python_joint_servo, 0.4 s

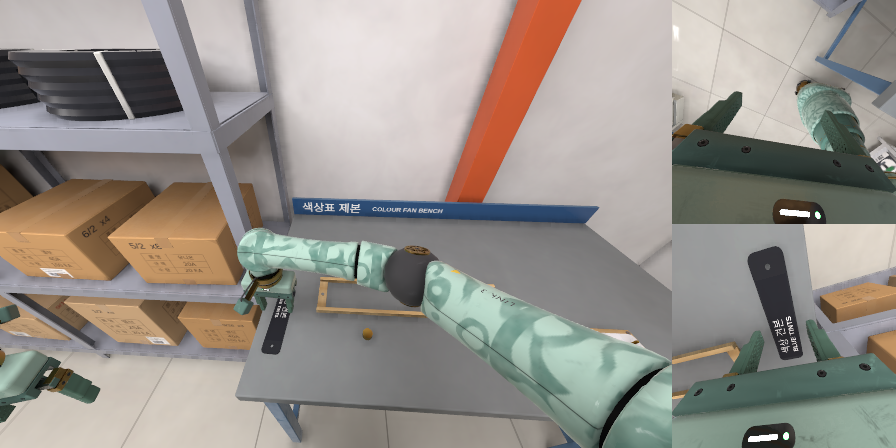R joints 71 -5 -82 62 97 -105 117, 478 69 49, 1 0 -100, 29 96 0, 60. L joints 27 91 -37 124 109 -92 62, 328 418 127, 0 0 -100, 0 -100 0, 110. Torso joints 367. Base. Head -11 39. Camera 140 -17 575, 76 -15 -63, -20 -98 0
right.servo_j([1.244, -0.091, -1.432, 1.088, 1.692, -1.841, 2.037])
right.gripper.move(0.060)
left.servo_j([0.470, 1.586, -0.638, 2.171, 1.908, -1.606, 1.088])
left.gripper.move(0.110)
torso.move(0.367)
base.move(0.000, 0.000, 0.000)
head.move(-0.200, 0.681)

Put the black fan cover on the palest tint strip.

right.servo_j([1.189, -0.102, -1.449, 1.046, 1.619, -1.771, 1.989])
